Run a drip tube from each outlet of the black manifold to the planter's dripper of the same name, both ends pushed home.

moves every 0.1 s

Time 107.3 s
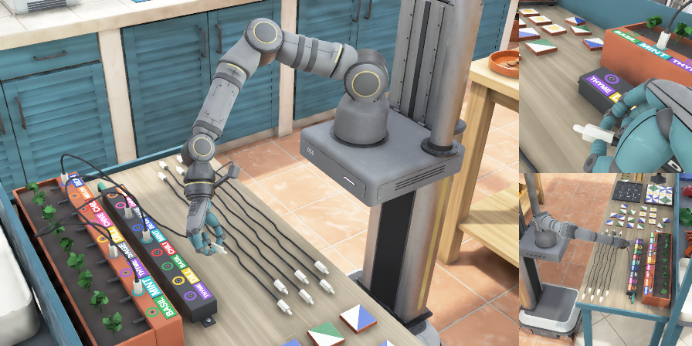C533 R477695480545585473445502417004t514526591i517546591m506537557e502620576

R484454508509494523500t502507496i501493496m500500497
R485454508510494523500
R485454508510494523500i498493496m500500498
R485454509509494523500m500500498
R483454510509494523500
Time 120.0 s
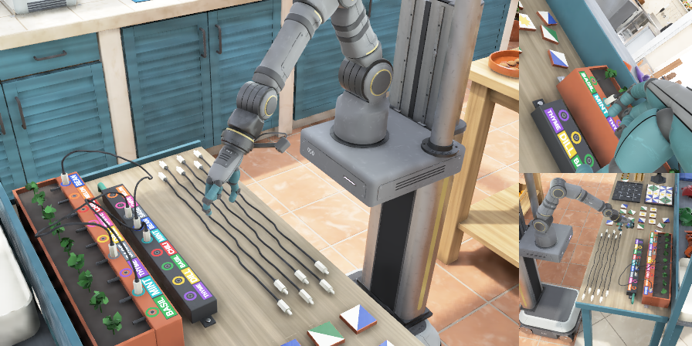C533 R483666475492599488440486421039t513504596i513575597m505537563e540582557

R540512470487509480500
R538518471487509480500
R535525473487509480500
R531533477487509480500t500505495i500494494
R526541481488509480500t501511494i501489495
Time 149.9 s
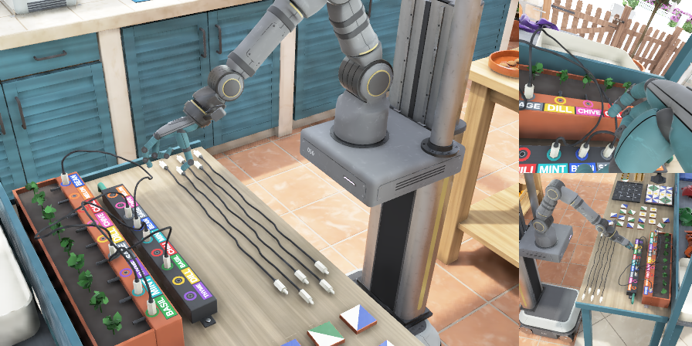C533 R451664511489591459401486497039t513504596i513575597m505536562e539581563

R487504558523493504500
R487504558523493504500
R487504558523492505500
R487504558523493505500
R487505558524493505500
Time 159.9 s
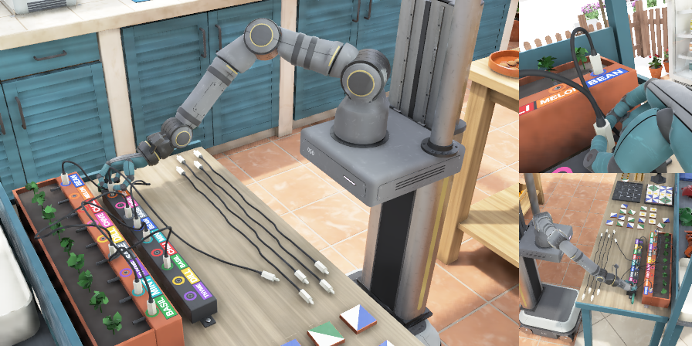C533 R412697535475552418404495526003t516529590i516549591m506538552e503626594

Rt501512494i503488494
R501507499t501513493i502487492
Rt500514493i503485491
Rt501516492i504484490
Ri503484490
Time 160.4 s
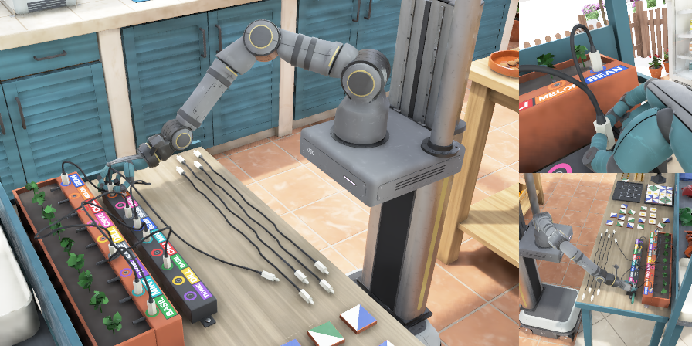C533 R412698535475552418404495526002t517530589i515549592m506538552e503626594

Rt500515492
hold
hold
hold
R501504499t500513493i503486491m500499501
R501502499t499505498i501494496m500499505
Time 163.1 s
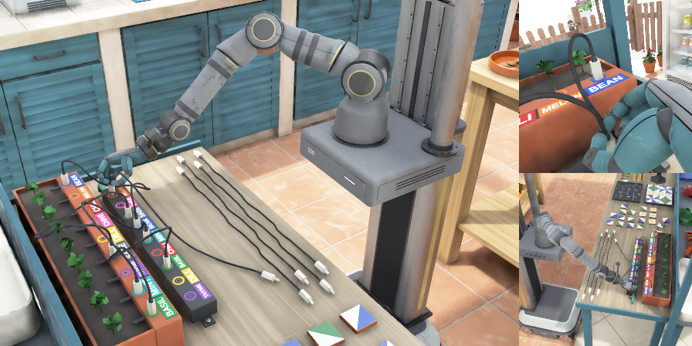C533 R412694535476555420404500529000t517530589i517545589m505537561e504621592

R501514499t501516491i503486491m500500497
R501516499t500513494i502488494m500500497
R502517499i502489495
R502516499m500500497
Rt500511495i502490496
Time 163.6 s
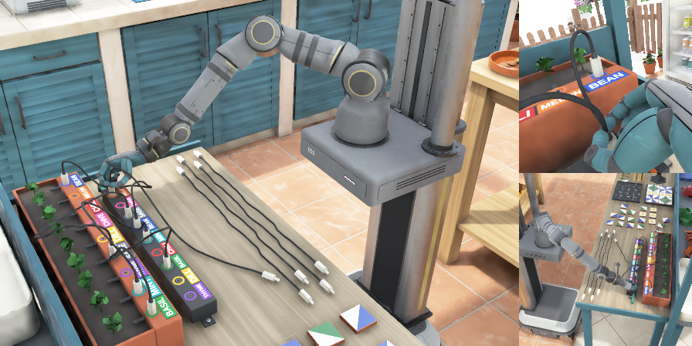C533 R412695535475555420404498529000t517532588i516544588m505537556e503623592

Rt500510496i502491497m500500498
Rm500500498
Rt499509496m500500498
hold
Rm500501498
R502511500t499508497i501494498m500501500
R501504500t499501500i500502501m500500503
R501497503t497493502i498511503m500499504
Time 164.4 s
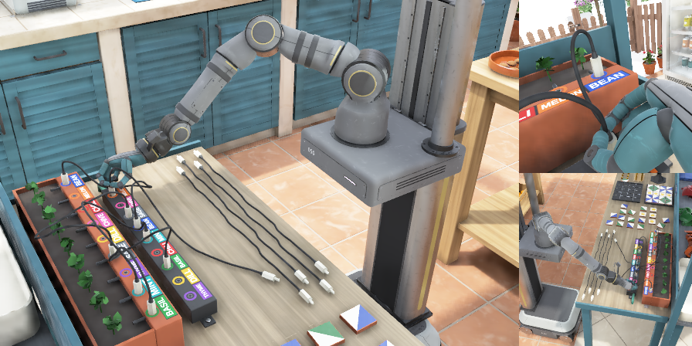C533 R412695534475555421404499529000t517531588i516544588m505537554e503623591

R503491510t498490504i498514504m500499507
R505480519t498493502i498510503m500499506e511482515
R507466526t498491501i498510501m500500505e517475522
R510455530499498502500t498489500i498511500e523476533
R511445531497495505500t498486502i498515502
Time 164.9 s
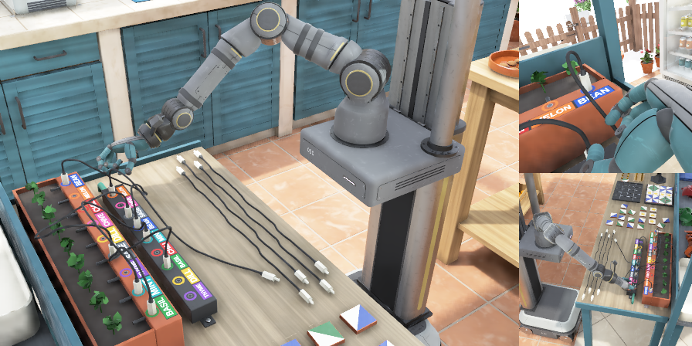C533 R414686542476556420404500529018t514518591i514561592m505536562e508616598

R516440525496492509500t499486505i499514505
R525439514495489513500
R537450495495486516500i500504503
R547468476495484518500e522490519
R553486461496482518500e512497512
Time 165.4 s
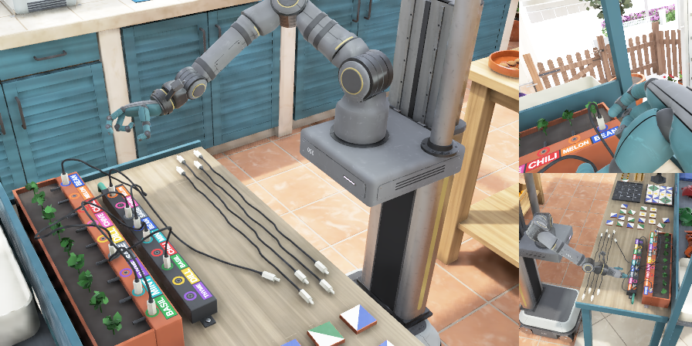C533 R425665545480547414402485515039t513504596i513575597m505536562e520610613

R555497452497481518500
R555502449499481517500
R554504448501480516500
R554504448504480515500
R554504447506479513500
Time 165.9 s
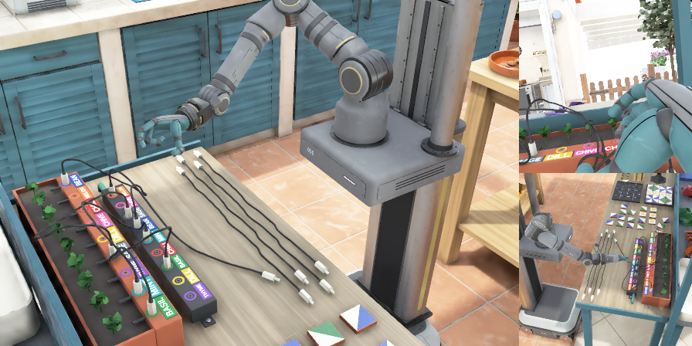C533 R447665525492544410408462490039t513504596i512575597m505536562e520610613

R554504447509479511500
R553503447511478508500e493490482
R553503447513479505500
R553503447515479502500
R553505447516480499500
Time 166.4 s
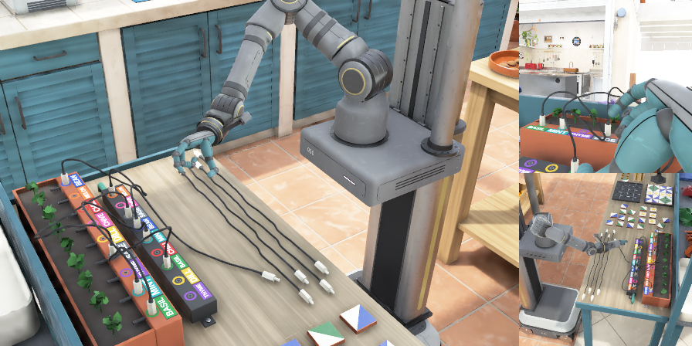C533 R469666504512557419420457458039t513504596i512575597m505536562e518606606

R552508448517480497500
R550516450517481494500t500504495i500494494
R546527453517482492500t501511494i501489494
R540540459517483490500t501511495i501489495
R532553466516484488500t501512498i501490499
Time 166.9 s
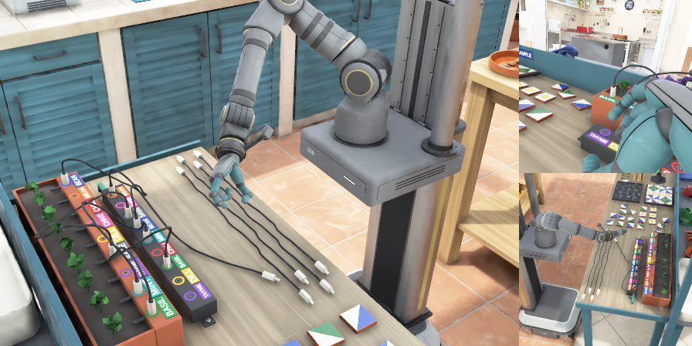C533 R490675485537571440433476430025t513513591i513565591m505536562e513603590

R524560473515485487500t500504499i500495500
R517561479515486487500t500502500i500495500
R513555484513487488500
R510544488512489489500t500501500i500498500
R507531492509492491500t500503500
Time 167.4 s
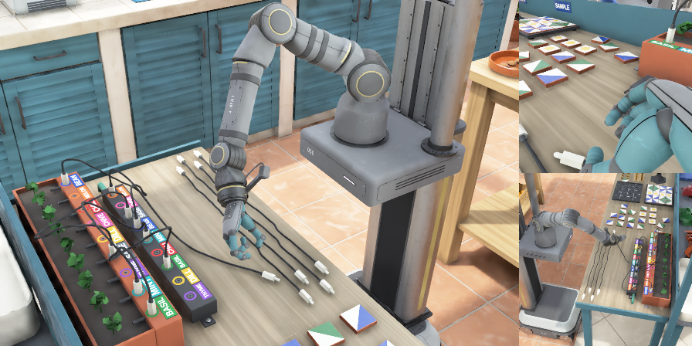C533 R498698477559572463446501416017t514518591i514558591m505536562e507609565

R504517496t500501499i500498499
Rt501507498i502492497m500500498
Rt500501500i500499500m500501500
Ri499502501m500500501
Rt500498501i499505502m500500501
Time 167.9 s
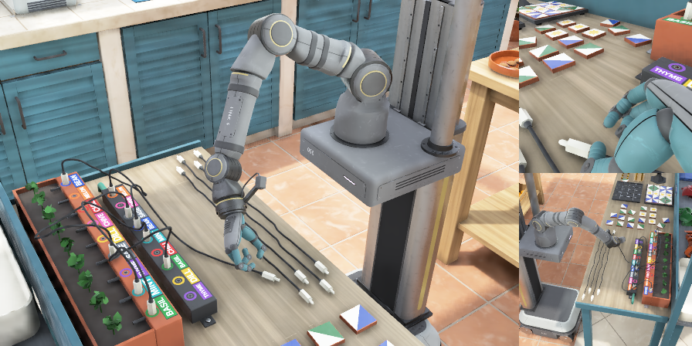C533 R499702476564571469450508414012t514522590i515555591m505537562e507611560

R500500500
R503503499
R506506497e496507502
R510510495
R512513494
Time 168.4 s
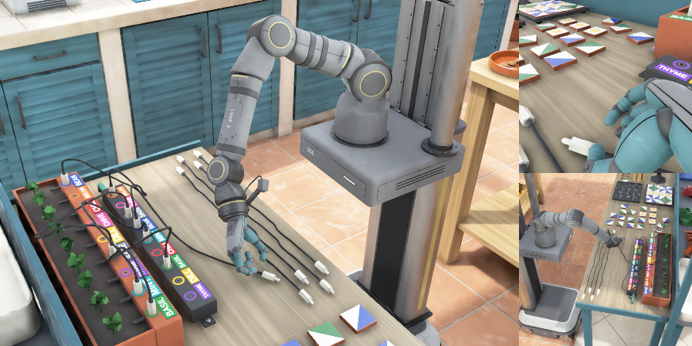C533 R501703475564571469450508414014t514521590i514558592m505537562e507613560

R512516495
R511517496
R508514497
R504510499t500503500i500497500
R501506500t501505500i501495500
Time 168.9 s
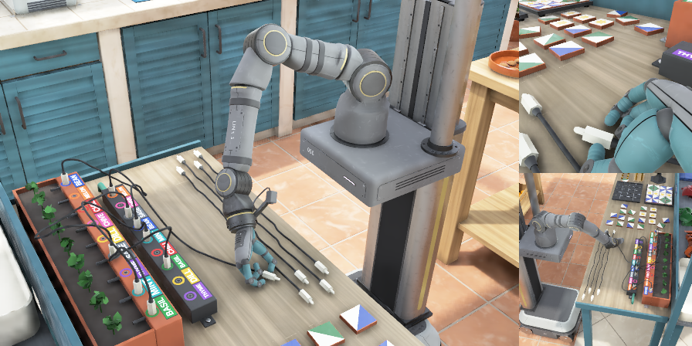C533 R505710473564571469450508414013t514521590i514557592m505537562e505617559

R500504501
Rt500499500i500495500
Ri500496501
Rt499497500i500496501
Ri500496501
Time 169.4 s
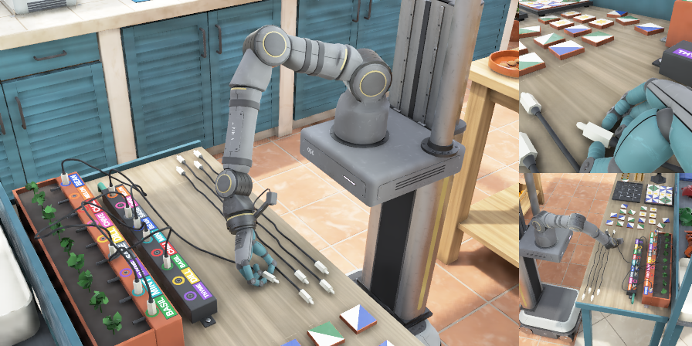C533 R505710473563571469450507414009t514522591i516551591m505537562e504618560

Ri500496501
Ri500495500
Ri500495500
R499500502t500501500i499500500
R497494503t501507498i501497498m500500499
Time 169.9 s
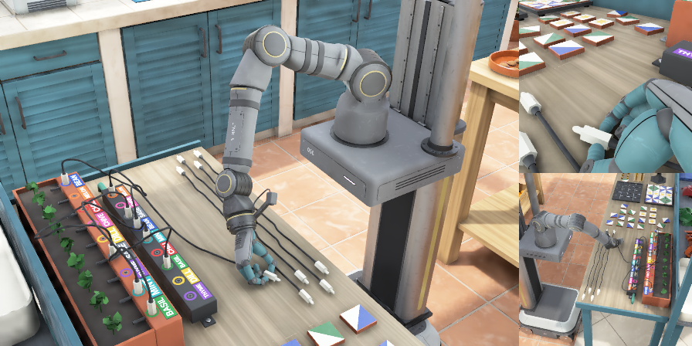C533 R505710473563571469450507414008t514521591i516546591m505537562e504618559

R492485506500500502500t501513495i502491494m500500497
R487472508499500506500t502515493i503488492
R482460511499500512500t501510495i502491494m500500497e513466516
R478450511498500517500t501509496i502490495m500500497e518460519
R476444511498500520500t501507497i502492497e524456520
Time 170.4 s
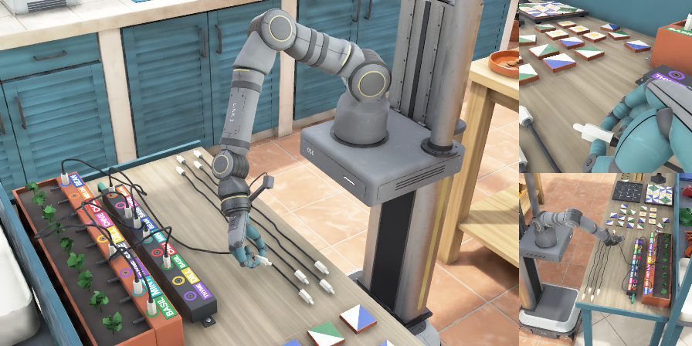C533 R499699476556577468449501414004t514525590i516546591m505537558e508608564

R476441511498500523500m500500497e528456519
R476440510499500524500i501492496e532458518
R476440510499500524500m500500498
R472443511500501524500m500500498
R467447513500501525500
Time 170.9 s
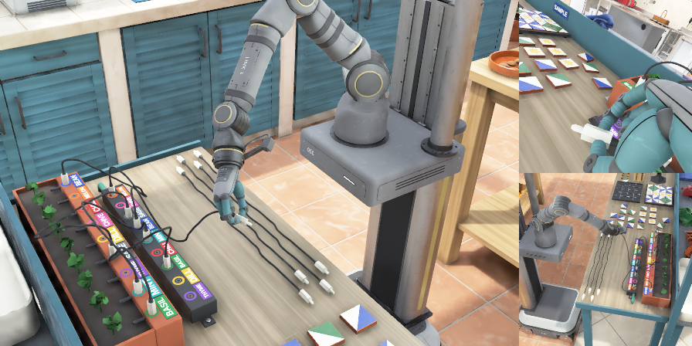C533 R488676480528590466451483414004t514525591i517546592m505537555e521591571

R460457516500502525500
R452468520500502525500t502508495i501491494m500501498
R446480523501503524500t502507496i501492495e497502518
R442490525502504524500i501492496
R441495525503505524500i501492495
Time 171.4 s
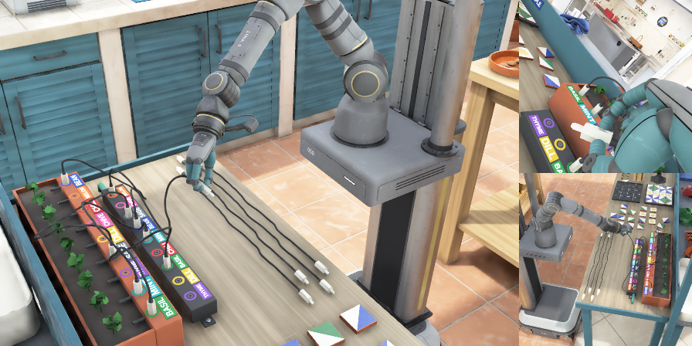C533 R469663488495594467457468415004t514525591i518546592m505538552e525588576

R441498525504505524500t501509495i500490494
R441498526505506524500t502511494i500488493
R441499526506506524500t502513493i500487491
R440498526507507523500t503514492i502486490
R440497526508507523500t502516491i503485489e477537522
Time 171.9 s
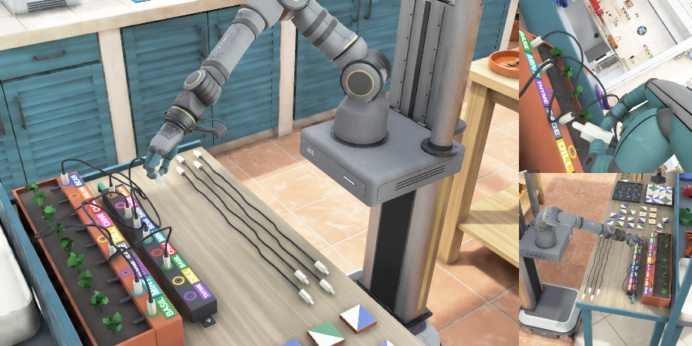C533 R444663498462589476463461416004t515525591i516546592m505538552e515599589

R440497525510507522500
R441498525512507521500
R441500525515507519500
R441500525517507517500
R444500523518506514500
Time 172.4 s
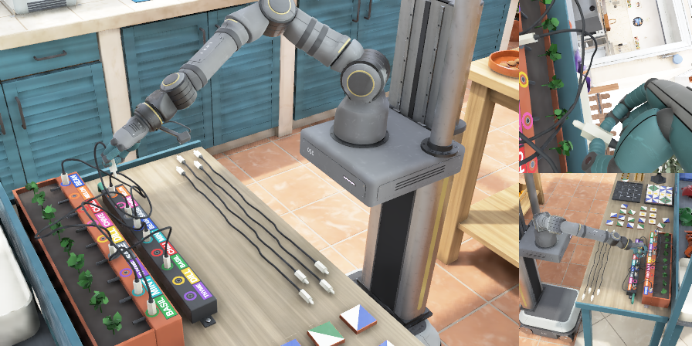C533 R419662509437577495465466413004t515525591i516546591m505538552e509608588

R451501520517505510500
R457501517516504507500
R460506516516503506500
R459514516518502506500e500514433
R464524513519500505500
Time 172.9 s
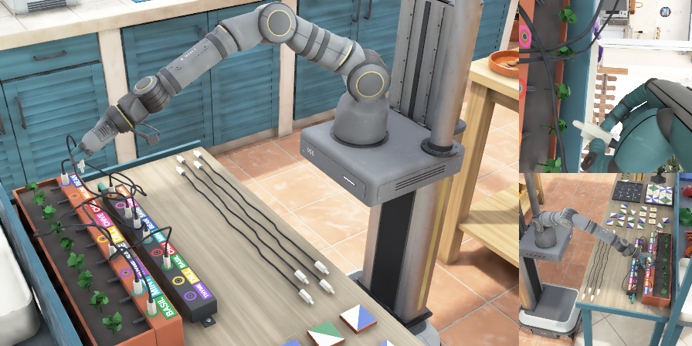C533 R400666518429569516463483409004t515525591i516546591m505538552e508608566

R476534507519499503500
R488538502515499501500
R496534500
R499526500t500512493i503488492
Rt500507496i502492496
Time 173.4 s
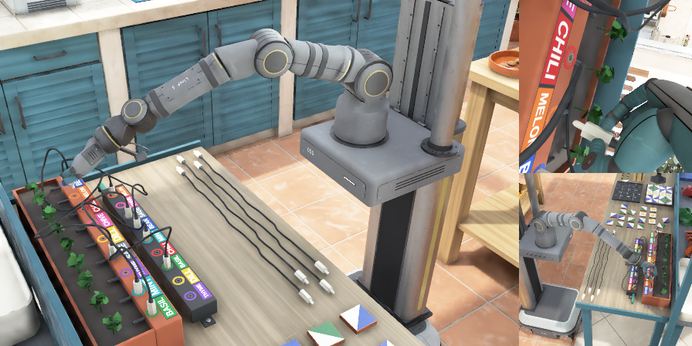C533 R394679520428563528464500407004t515525591i516546591m505538552e506619554

Rt499506496
hold
Rt501506496
R500500501
hold
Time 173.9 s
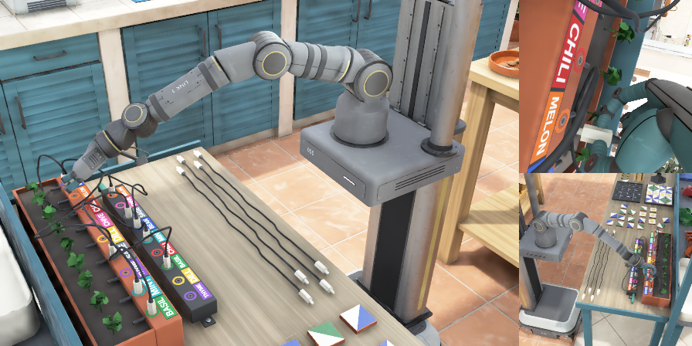C533 R394680520428563528464500407004t513526591i520546592m505538552e505620555

hold
hold
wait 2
R503512501499499501500
R502509499497499504500t503506497
R502505499494500507500
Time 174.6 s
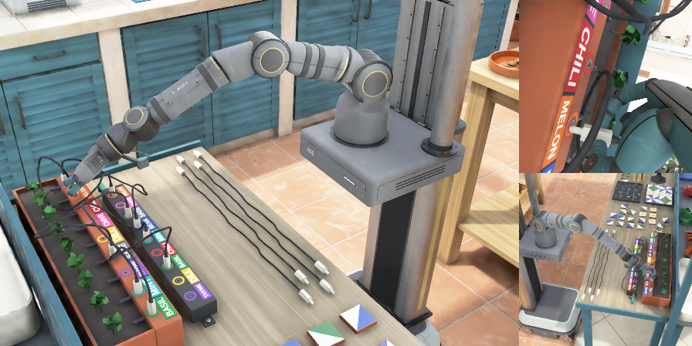C533 R395683520427563527465499406004t513526591i520546592m505538552e503621559

R501495498491500511500
R501495496490499513500t504509495i498490493e487545563
R499495495489499514500t504511494i498488492e493558554
R496494501491500513500t504513493i500487491
R495495506493502509500t503515492i502486490
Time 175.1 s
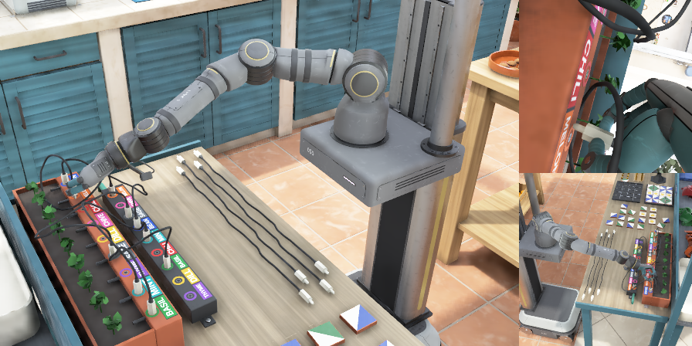C533 R395683518418554519467483407004t516525591i516546592m505538552e499637582

R497498506t502516490i503485489e502534515
R499504503t501515491i503486490e502529508
R500507501500500501500t500511494i502490494e503526505
R500508500t499507496i501493496e503523502
R501508500t498509496i501491496e503523501
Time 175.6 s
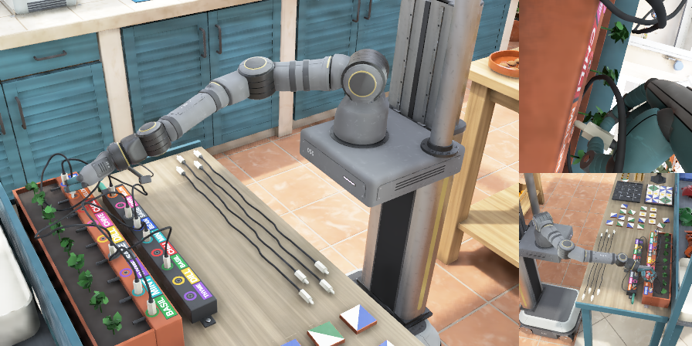C533 R394683520416551519466479408004t517525591i516546592m505538552e500648586

R501510501t499510495i502489494e504525500
R500511502t500512494i503487493e505524500
Rt501514493i503485491e503517499
Rt502515492i504484489
Rt502516492i504482488
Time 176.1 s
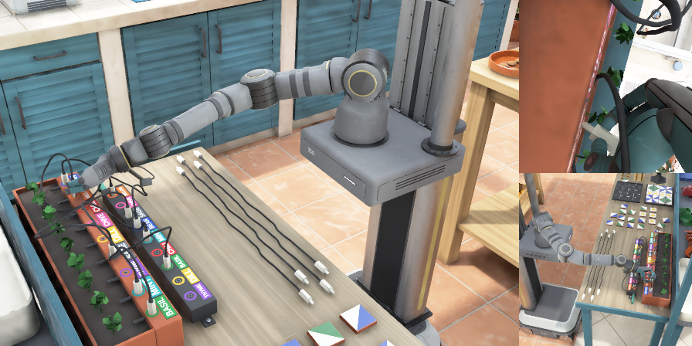C533 R394685520416551519466478408003t514526590i515547593m505538552e501655586

Rt503517491i504482487
hold
hold
R500502500
R500499499
R500497499502500498500
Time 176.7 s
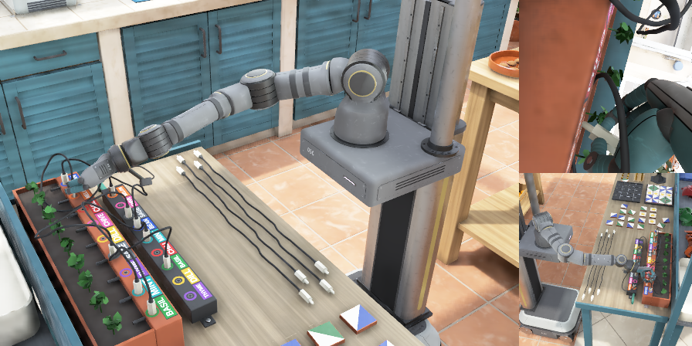C533 R394685520416551519466478408003t515526590i515547593m505538552e501655586

R499496498504499497500
R499496498507499495500i504482488
R499495498509499494500t501512494i503486491
R498496500511500493500t501509496i502489494
R498496500511499492500
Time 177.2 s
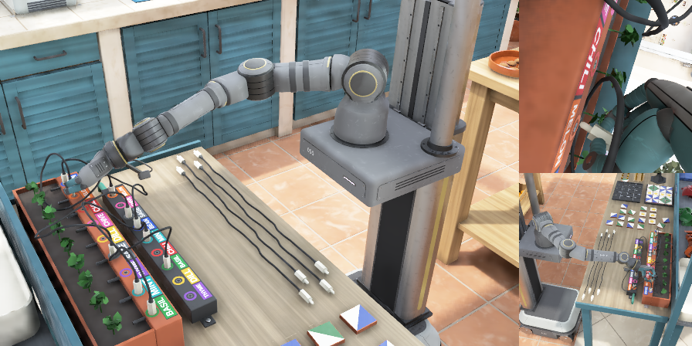C533 R394684520420554524466491406004t515526591i516546593m505538552e499647584

R497497501510500493500
R498498501508499494500
R499499501506500496500
hold
hold
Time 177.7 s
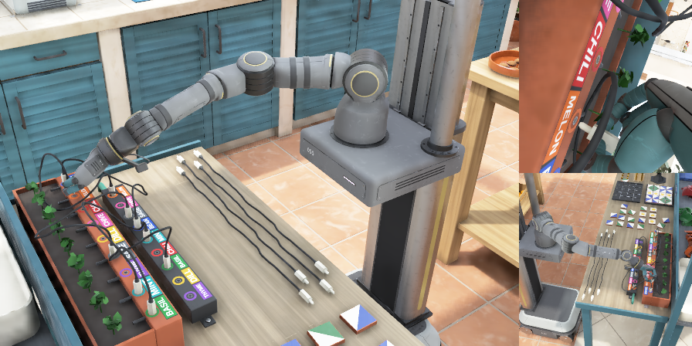C533 R393683521423557529466502406004t515526591i516546593m505538552e499641579

R500500500500500499500
hold
hold
R500499500
hold
R500499500500500501500
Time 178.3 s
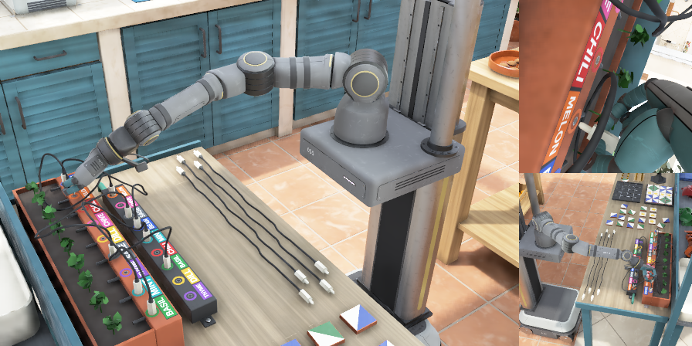C533 R393683521424558529466502406004t515526591i516546593m505538552e499641578

R500500499500500502500
R500501499
R500503499
R500504500500500501500
R500505500
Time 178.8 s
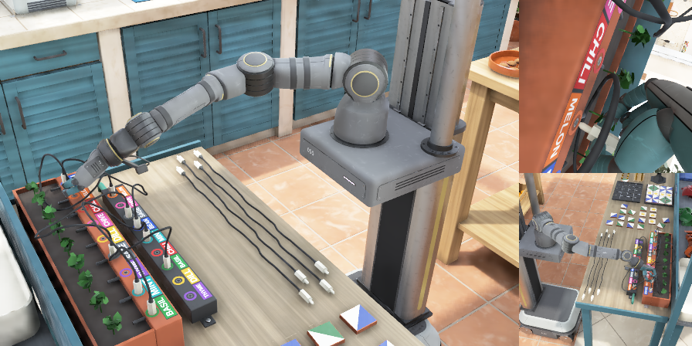C533 R393684520422556529466502406004t515526591i516546593m505538552e499642578

R501505500
R502504500
R503503499
R503503499
R503503499t502511495i502488493
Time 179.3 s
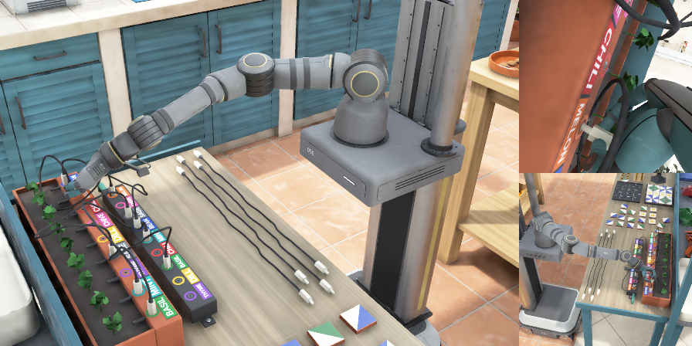C533 R394685520422556529466501406004t514526591i516546593m505538552e499642579

Rt502513494i502486491
Rt503514493i503485490
Rt503516492i504484489
Rt503517490i504482487
Rt503518490
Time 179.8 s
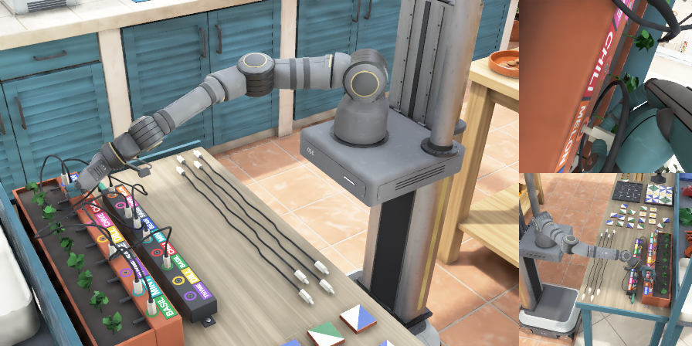C533 R394686520422556529466501406004t514526591i515546593m505538552e499642579

hold
hold
hold
hold
R500503500
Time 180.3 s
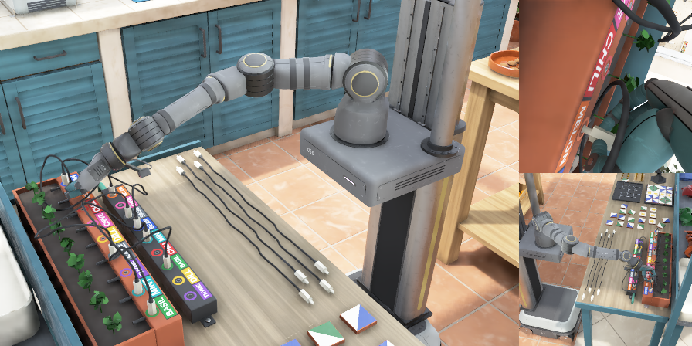C533 R394686520422556529466501406003t513526591i515546593m505538552e499642579

R501505500
R501508500
R501510501
hold
hold
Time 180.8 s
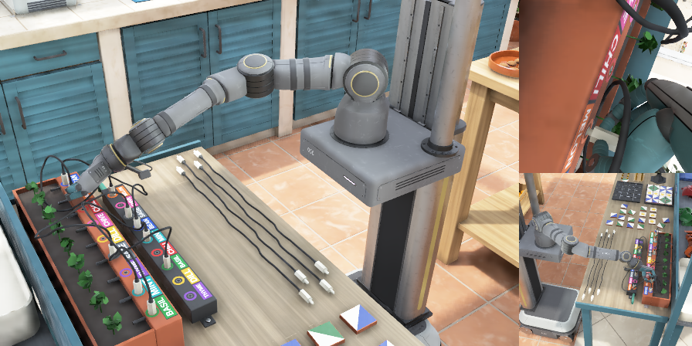C533 R394687520422556529466501406003t512527590i515546593m505538552e499643579

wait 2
R500504501t504516492i504483488m500500501
R500502501t504509495i502492493m500499504
Rt503501499i500504497m500500505
R500500501t502498500i499508498m500498506
R500494501t502497501i499508499m500500507
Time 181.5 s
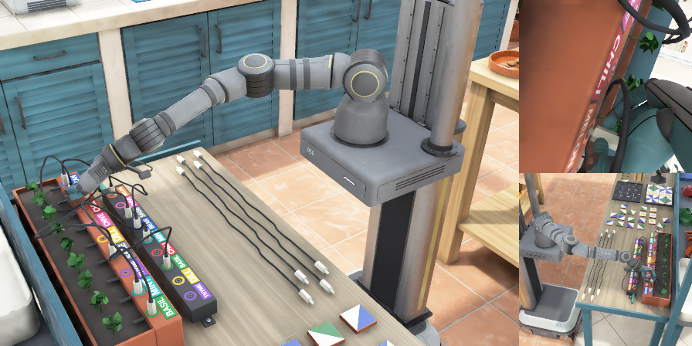C533 R395687520422556529466502406005t514526590i515551591m505537557e499643579

R499486500499500500500i499506500m500500506
R499482500i500502500m500501505e500494502
R499482500499501501500i500499500m500500502
R499487501
R499491501m500500499
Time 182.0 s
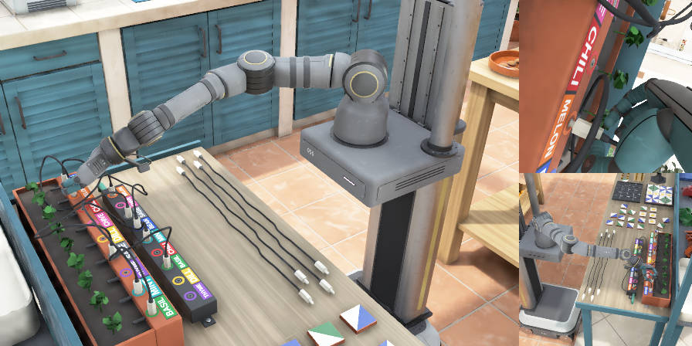C533 R394682520422556529465500406009t515524591i515555591m506537563e499641580

hold
R500497500
hold
R500499500
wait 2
R499500500t500505500i500496501
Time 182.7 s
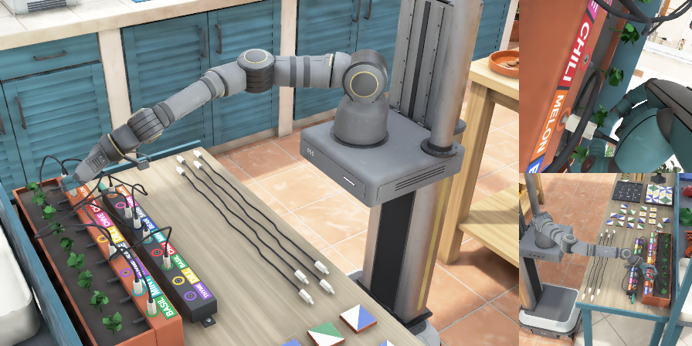C533 R394681520422556529465500406009t515524591i515554591m506537562e499640580

R498500500
Ri501495500
R498501500i501496500
R499503501
R500505501t500501500i500498500
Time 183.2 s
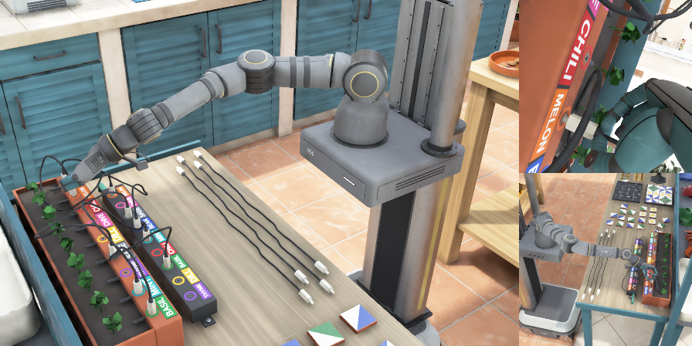C533 R393681520422556529465500406002t515529591i516549592m506537562e499641579

R500506500t500498499i500499499
R501508500t501503498i501495497m500500499
R501509500t503509495i502490494m500500497
R501511501t504515492i503486490
R500513501500500499500t505516492i503484490m500500497
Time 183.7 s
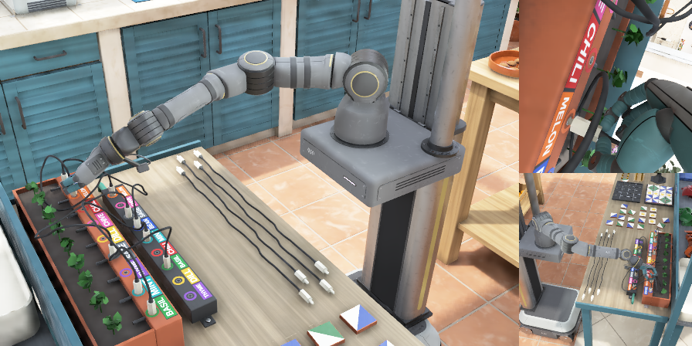C533 R394682520422555529465500406000t511530589i517547591m506537560e499641580

R499515502t505515493m500500497
R499516502i503485490
R499517502m500500497
Rt507512495i503485491
Ri503486491m500500497
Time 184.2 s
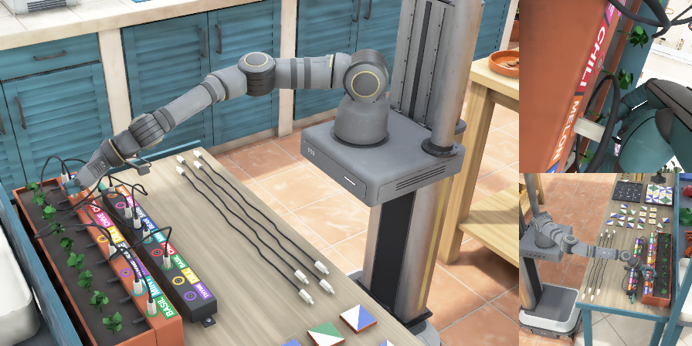C533 R394684520422556528465499406000t509531588i515548591m506537556e499642579

hold
R498512501m500500498
hold
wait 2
R499506500t507510497i503488493m500501500
R501500499t506502500i501496497m500500503
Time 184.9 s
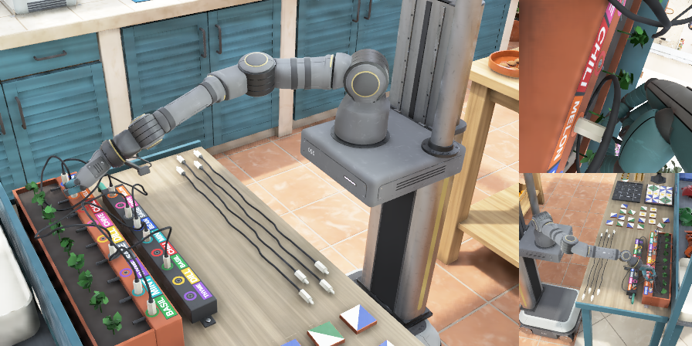C533 R394684520422556528465499406000t509531588i515548592m506537554e499642579

R507494497t505494503i499506500m500499506
R514489495t505496503i499504500m500499507
R524478491t505491503i499510500m500500506e502489518
R531467488500500500500t503487501i499512500e504484521
R538458486497502497500t499484500i498516500e504477519
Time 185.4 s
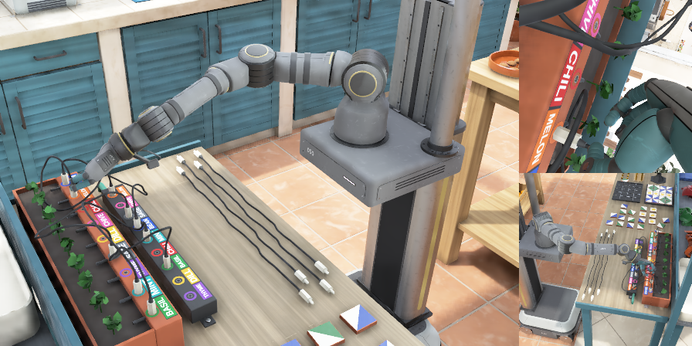C533 R402677517423556529465500406017t515519591i514560592m506537562e499639584

R542454484494503493500t498483504i498517505e505473516
R548458481491505488500t498488505e505475512
R554467477489505485500i500507504e504481508
R559480474487506482500
R562490472486507481500
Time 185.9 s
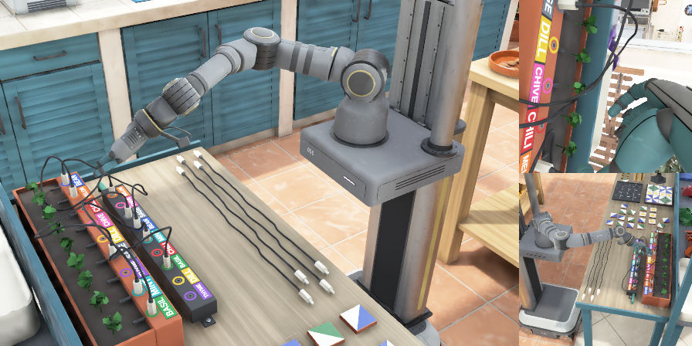C533 R423664509435572524459494409039t513504596i513575597m506537562e501630590

R562497472486508480500
R562500471485508480500e500499499
R562502471485507480500e499503498
R562503471485507480500e498506496
R562503472485507480500e497509494
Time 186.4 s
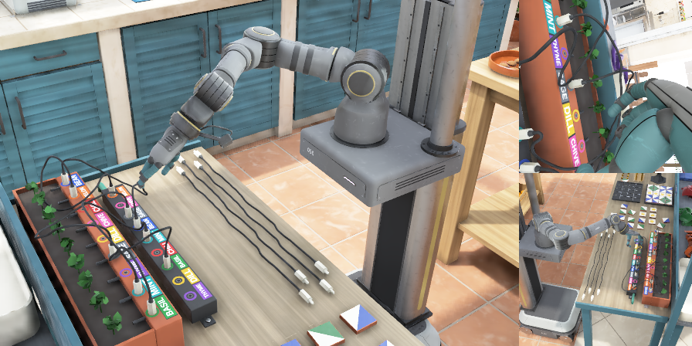C533 R449664496460591513447488416039t513504596i513575597m506537562e501629589

R562503472486507480500
R561503472486507479500
R561503472485507479500
R561503472485507480500e497511491
R562504472485507480500e497514489
